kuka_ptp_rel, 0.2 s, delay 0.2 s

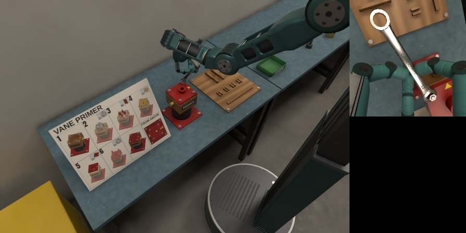R joints 3 35 58 -44 -90 -124, 521 -123 161, -31 -14 -94, -38 93 -1, 7, tips 0 -8 135, 18 10 137, -7 4 136. Torso joints 832. Base. Camera 96 670 950, 34 -52 -78, -85 -53 -2

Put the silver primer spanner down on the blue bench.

PTP_REL {A1 -0.02, A2 -0.01, A3 -0.02, A4 -0.06, A5 -0.69, A6 0.77}
GRIP(0.4)
